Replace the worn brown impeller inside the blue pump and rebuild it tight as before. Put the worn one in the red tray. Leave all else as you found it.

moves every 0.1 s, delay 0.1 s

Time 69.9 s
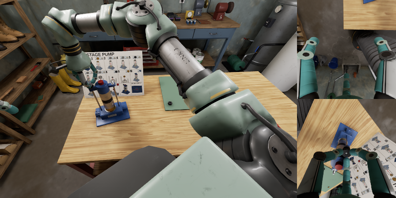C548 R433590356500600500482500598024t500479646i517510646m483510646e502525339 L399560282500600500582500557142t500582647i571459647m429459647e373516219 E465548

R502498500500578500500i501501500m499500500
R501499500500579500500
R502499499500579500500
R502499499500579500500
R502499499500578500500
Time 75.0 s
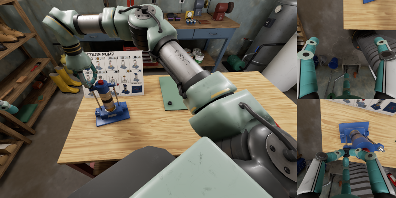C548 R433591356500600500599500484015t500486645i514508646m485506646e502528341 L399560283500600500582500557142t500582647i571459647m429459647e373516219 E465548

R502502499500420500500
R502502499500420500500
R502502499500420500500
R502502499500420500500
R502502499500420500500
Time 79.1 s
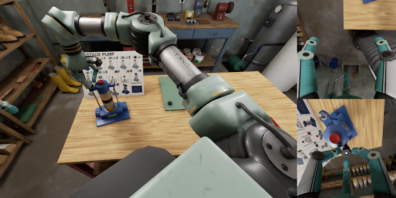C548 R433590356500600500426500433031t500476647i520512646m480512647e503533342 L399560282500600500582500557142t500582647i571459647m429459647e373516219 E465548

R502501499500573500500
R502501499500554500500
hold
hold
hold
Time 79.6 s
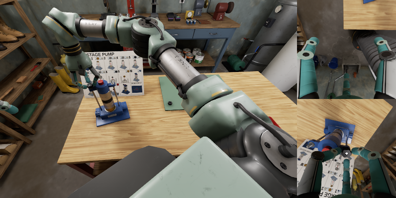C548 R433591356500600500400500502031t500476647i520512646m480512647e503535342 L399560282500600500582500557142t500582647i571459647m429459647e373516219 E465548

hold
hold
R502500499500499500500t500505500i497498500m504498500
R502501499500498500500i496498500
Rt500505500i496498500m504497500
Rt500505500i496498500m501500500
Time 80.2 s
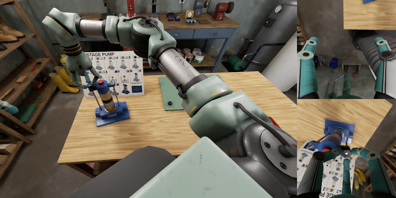C548 R433591356500600500400500504026t500480647i518510646m482511647e503536342 L399560282500600500582500557142t500582647i571459647m429459647e373516219 E465548

Rt500503499i497498499m504498498
R502500499500496500500t500506497i493496497m509495496
R501500499500475500500
R501500499500451500500
R501500499500432500500
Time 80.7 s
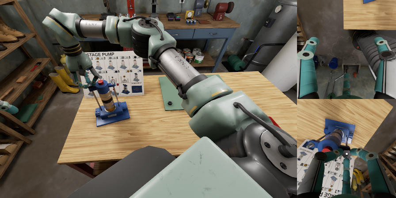C548 R433591356500600500400500497022t500482646i516510646m483510646e502535342 L399560283500600500582500557142t500582647i571459647m429459647e373516219 E465548

R502500499500423501500m508497497
R502500499500419500500
R502500499500418500500
R502500499500417500500
R502500499500417500500
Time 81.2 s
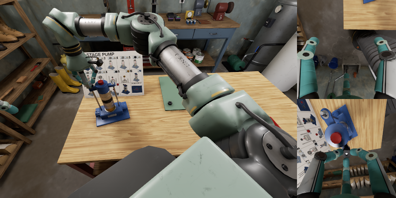C548 R433591356500600500447500415021t500482646i516510646m483509646e503532342 L399560283500600500582500557142t500582647i571459647m429459647e373516219 E465548

R502500499499417500500
R502500499500417500500t500504498i495495497m508498497
R502500499500417500500
R502501499500417500500
R502501499500417500500
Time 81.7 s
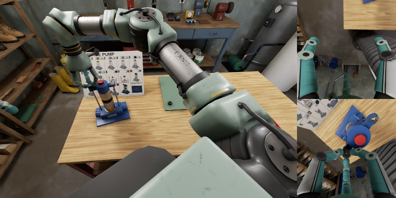C548 R433591356500600500552500414021t500482646i516509646m483509646e502530341 L399560283500600500582500557142t500582647i571459647m429459647e373516219 E465548

R502501499500417500500
R502500499500417500500
R502501499500417500500
R502501499500417500500
R502501499500417500500
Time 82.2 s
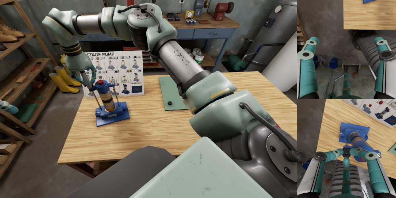C548 R433591356500600500600500508021t500482646i516509646m483509646e502528340 L399560283500600500582500557142t500582647i571459647m429459647e373516219 E465548

R502501499500417500500
R502501499500417500500
R502501499500417500500
R502501499500416500500
R502501499500416500500
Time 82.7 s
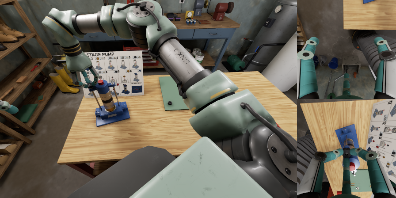C548 R433591356500600501537500593021t500482646i516509646m484510646e502526340 L399560283500600500582500557142t500582647i571459647m429459647e373516219 E465548

R502501499500421499500
R502501499500442499500
R501501499500465499500
hold
R502501499499494500500
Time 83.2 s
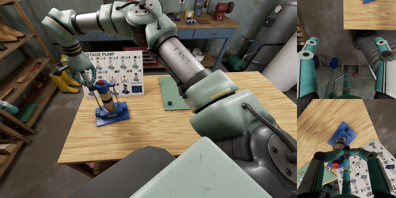C548 R433591356500600501449499586021t500482646i516509646m484510646e502525339 L399560283500600500582500557142t500582647i571459647m429459647e373516219 E465548

hold
hold
hold
R502500499t500503499i496498498m505498498
R502498499500504500500t500501499i499499499m502499499
R502497499500523500500t500499500i501500500m499500500
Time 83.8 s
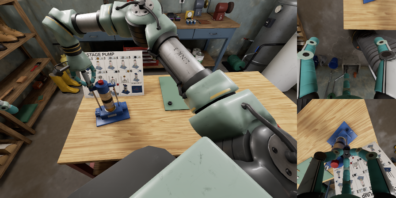C548 R433591356500600500445500584021t500482646i516509646m484510646e502525339 L399560283500600500582500557142t500582647i571459647m429459647e373516219 E465548

R501497499500545500500t500498500i502501500m498501500
R501497499500562500500t500497500i502502500m497501500e497507500
R502498499500571500500
R502498499500574500500t500498500m498501500
R502498499501576500500t500498500i501501500
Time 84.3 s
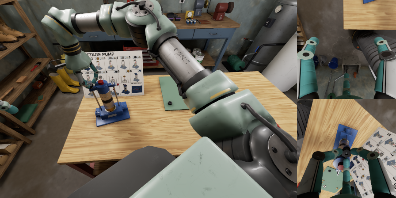C548 R433590356500600500498500600027t500479646i519511646m481511646e502526339 L399560283500600500582500557142t500582647i571459647m429459647e373516219 E465548

R502498499501576500500t500498501
R502499499500576500500i501501501
R502499499500576500500
R502499500500577500500
R502499500500577500500
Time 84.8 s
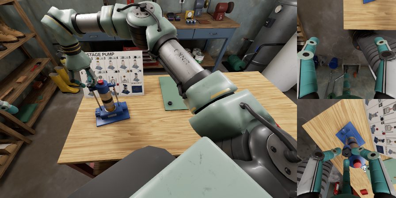C548 R433590356500600500584500554030t500477647i520512647m480511646e502527340 L399560282500600500582500557142t500582647i571459647m429459647e373516219 E465548

R502499499500576500500
R502499499501576500500
R502499499501576500500
R502499499501576500500
R502499499500576500500
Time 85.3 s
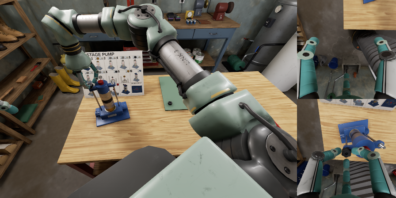C548 R433590356500600500590500456030t500477647i520512647m480511646e502528340 L399560282500600500582500557142t500582647i571459647m429459647e373516219 E465548

R502498499500576500500
R502499499500577500500e498510501
R502499499500577500500
R502499499500577500500
R502499499500576500500
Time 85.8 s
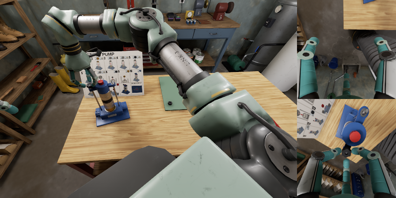C548 R433590356500600500508500400030t500477647i520512647m480511646e502530341 L399560282500600500582500557142t500582647i571459647m429459647e373516219 E465548

R502499499500576500500
R502500499500576500500
R502501499500572500500
R502501499500554500500
hold
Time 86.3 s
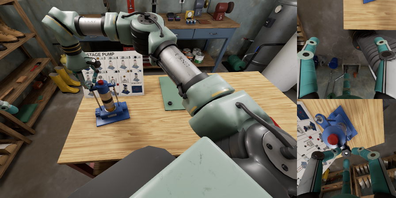C548 R433590356500600500419500441030t500477647i520512647m480511646e503533342 L399560282500600500582500557142t500582647i571459647m429459647e373516219 E465548

hold
hold
hold
hold
R502500500t500505500i496497500m503498500
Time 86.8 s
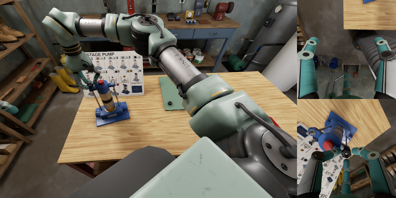C548 R433591356500600500406500465030t500477647i520512647m480511646e503534342 L399560282500600500582500557142t500582647i571459647m429459647e373516219 E465548

R502501500i495497500m504498500
Rt500506500i495497500m504498500
Rt500500499m500501500
Rt500507497i492495496m507496497
R501501499500496500500t500513494i484491491m515491492
R501500500500477500500t500518492i479488487m521487488
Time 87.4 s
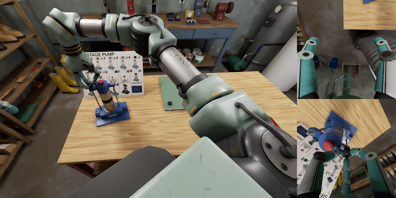C548 R433591356500600500406500465024t500480647i517510647m482511647e503534342 L399560283500600500582500557142t500582647i571459647m429459647e373516219 E465548

R501500500500454500500t500513494i484491491m516491492
R501501499500435500500t500507497i491494495m509496496
R502502500500426500500
R502502500500422500500t500504498i491495495m509496495
R502502500500421500500
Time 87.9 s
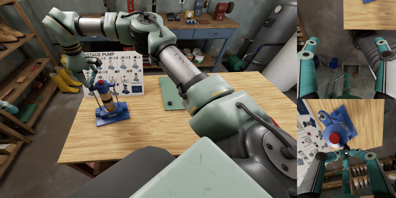C548 R433591356500600500440500420015t500486645i513508645m485507645e502532342 L399560283500600500582500557142t500582647i571459647m429459647e373516219 E465548

R502502500500420500500t500506497i489494494m511495494
R502502499500420500500t500507497i488493494m512494494
R502502499500420500500i487492493m513494493
R502502499500420500500t500508496i486492492m515493492
R502502499500420500500t500509495i485491491
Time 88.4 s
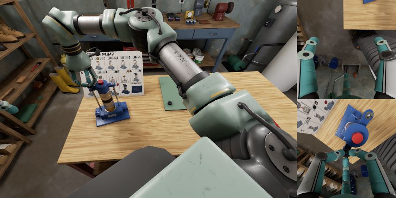C548 R433591356500600500540500409015t500486645i513508645m485507645e502530341 L399560283500600500582500557142t500582647i571459647m429459647e373516219 E465548

R502502499500420500500t500510495i484490490m517492491
R502502499500420500500
R502502499500420500500t500511495i483490490m518492490
R502502499500420500500
R502502499500420500500
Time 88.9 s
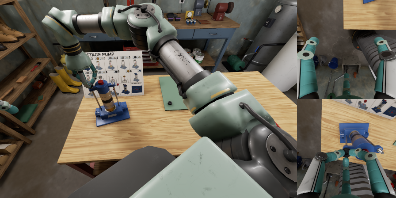C548 R433590356500600500600500491015t500486645i513508645m485507645e502527340 L399560283500600500582500557142t500582647i571459647m429459647e373516219 E465548

R502503499499420499500
R502503499500420499500
R502503499500420499500
R502503499500420500500
R502503499500420500500
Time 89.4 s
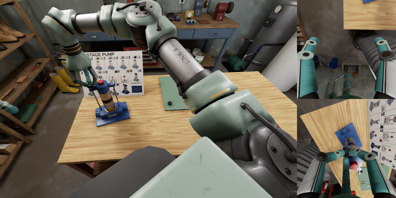C548 R433590356500600501556500583015t500486645i513508645m485507645e502526340 L399560283500600500582500557142t500582647i571459647m429459647e373516219 E465548

R502503499499424500500
R502503499500444499500
R502503500500467499500
hold
hold
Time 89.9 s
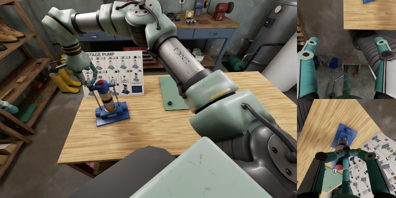C548 R432590356500600500472500596015t500486645i513508645m485507645e501525339 L399560283500600500582500557142t500582647i571459647m429459647e373516219 E465548

R503503499
hold
hold
R503502499t500511494
Rt500505496i489493493m512495493
R503501499t500495500i501500498m501501498
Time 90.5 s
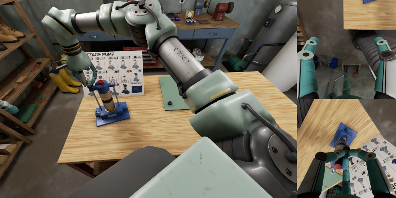C548 R433590356500600500468500595015t500486645i513508645m485507645e502525339 L399560283500600500582500557142t500582647i571459647m429459647e373516219 E465548

R503500499500503500500t500488502i509505501m493506501
R502499499500520500500t500487503i510506502m492507502
R502499499500539500500t500487504i511507503m491507503
R502499499500554500500t500495501i505503501m496503501
R502499499500562500500t500500499i501501500m499500500e497509501
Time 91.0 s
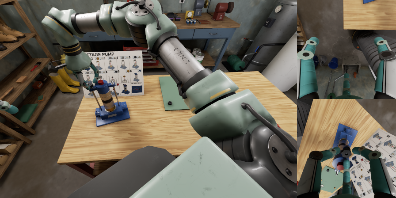C548 R433591356500600500491500600038t500472647i523514647m477514647e502525339 L399560283500600500582500557142t500582647i571459647m429459647e373516219 E465548

R502499499500564500500t500502500i499499500
R502499499500566500500t500501500
R502498500500566500500t500501500
R502498499500566500500
R502499499500566500500
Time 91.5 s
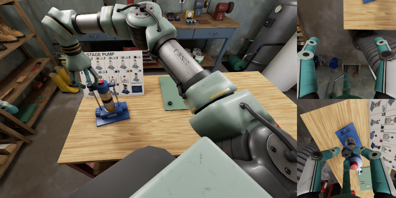C548 R433591356501600500570500571037t500473647i523513647m477513646e502527340 L399560282500600500582500557142t500582647i571459647m429459647e373516219 E465548

R502500499500563500500
R503503499500546500500
R503506499501527500500
R503506499
hold
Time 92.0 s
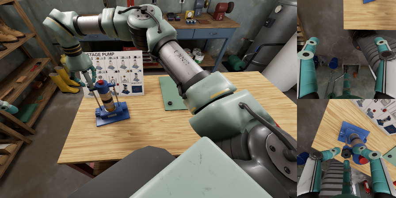C548 R433592356501600500599499513037t500474646i523513647m477513646e502528340 L399560282500600500582500557142t500582647i571459647m429459647e373516219 E465548

hold
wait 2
Rt500504500i496498500m503498500
Rt500505500i495497500m504498500
Rm504498500
Rt500505500i495497500m504498500
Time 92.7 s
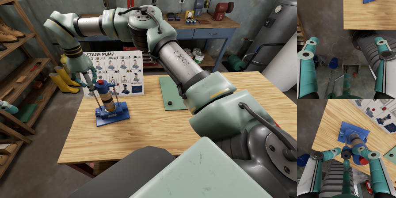C548 R433593356501600500599499512031t500477646i521512647m479512647e502529340 L399560282500600500582500557142t500582647i571459647m429459647e373516219 E465548

Rt500499500i495497500m504498500
Rt500499500i499500500m504498500
Rt500502499i498499499m501500500
Rt500509497i490495495m508496496
Rt500514495i484491492m514492493
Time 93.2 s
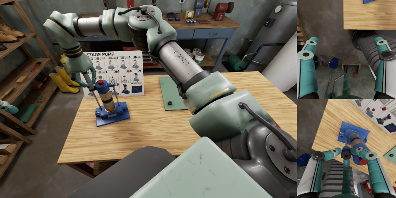C548 R433593356501600500599499512027t500477647i518510647m482510647e502529340 L399560282500600500582500557142t500582647i571459647m429459647e373516219 E465548

Rt500513495i483491491m514492492
hold
Rm514492492
hold
Rm514492493
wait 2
R502498499500497500500
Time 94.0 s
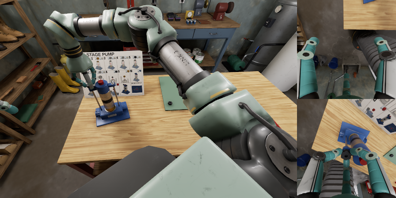C548 R433593356501600500599499512023t500479647i517509647m483510646e502529340 L399560282500600500582500557142t500582647i571459647m429459647e373516219 E465548

R502498499500481500500
R502497499499465500500
R502497499499466500500
Rt500513494i483492491m515492492
R502498499500490501500t500514494i481491490m517491491
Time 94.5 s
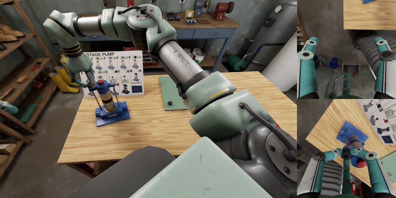C548 R433592356501600500592499540023t500479647i517509647m483510646e502528340 L399560282500600500582500557142t500582647i571459647m429459647e373516219 E465548

Rt500512495i484493492m514492493
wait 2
R503498499
R503497499
R502496499
R502494499t500513494i482491491m516491491
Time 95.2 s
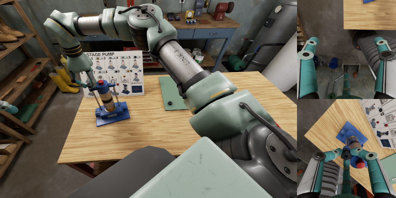C548 R433592356500600500589500545023t500480646i516510647m483510646e503528340 L399560282500600500582500557142t500582647i571459647m429459647e373516219 E465548

R502489499t500512495i484493492m515493492
R503483499500501500500
R503474499500504500500
R504467500500507500500t500511495
R508463502500509500500
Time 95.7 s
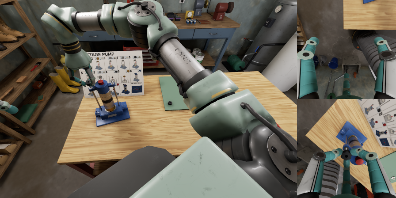C548 R433588356500600500590500544023t500480646i516510647m483510646e502525339 L399560282500600500582500557142t500582647i571459647m429459647e373516219 E465548

R514465504500510500500
R522472507500510500500
R530481510500511500500
R538493513500513500500
R545503516500516500500
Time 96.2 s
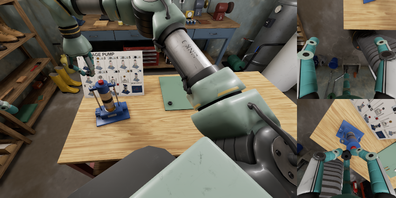C548 R438576358500600500595500532023t500480646i516510647m483510646e507518339 L399560283500600500582500557142t500582647i571459647m429459647e373516219 E465548

R554513520500520500500
R563519523500524499500
R570524526500528499500
R574526527500531500500
R576527528500534500500
